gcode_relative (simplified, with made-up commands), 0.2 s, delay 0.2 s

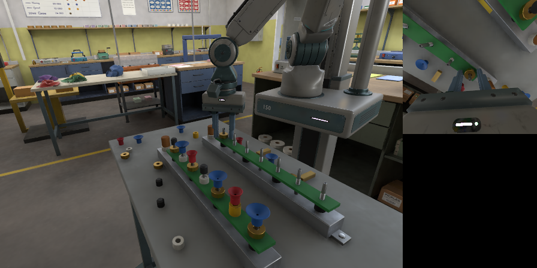R 466 -8 70, 0 -1 -100, 55 -83 0, 33. Base. Camera 887 412 326, -58 -72 -40, -77 64 -4

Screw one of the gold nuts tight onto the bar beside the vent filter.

G91 G1 X-0.7 Y-0.8 Z-0.5 A0.0 B0.2 C25.3 S33.4
